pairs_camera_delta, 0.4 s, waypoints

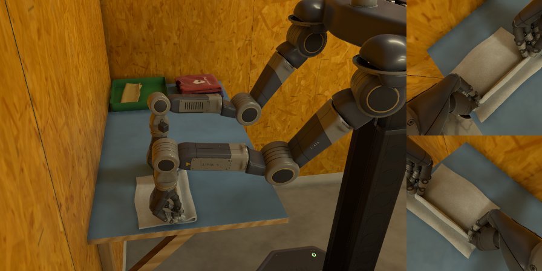R -106 123 1254, 58 71 39, -78 62 2, 0, tips 16 40 125, 22 54 126, 4 53 125, -13 47 122, -28 49 109. L -74 218 1090, 55 61 57, 83 -45 -33, 0, tips 13 -42 125, 22 -53 126, 3 -52 125, -13 -47 121, -28 -49 110. Base. Camera 1564, -1 -87 -50

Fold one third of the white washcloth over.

R: position x=-1 y=+2 z=+2 rotation rx=+0.1 ry=+0.0 rz=+0.1 thumb thumb_x=+3 thumb_y=+35 thumb_z=-18 index index_x=-3 index_y=-20 index_z=-9 middle middle_x=+1 middle_y=-9 middle_z=-5 ring ring_x=+0 ring_y=+0 ring_z=+0 little little_x=+0 little_y=+0 little_z=+0 | L: position x=+0 y=+2 z=+1 rotation rx=-0.1 ry=+0.1 rz=-0.3 thumb thumb_x=+6 thumb_y=-33 thumb_z=-17 index index_x=-3 index_y=+21 index_z=-10 middle middle_x=+1 middle_y=+9 middle_z=-5 ring ring_x=+0 ring_y=+0 ring_z=+0 little little_x=+0 little_y=+0 little_z=+0 | base forward=+0 left=+0 turn_left=+0.0
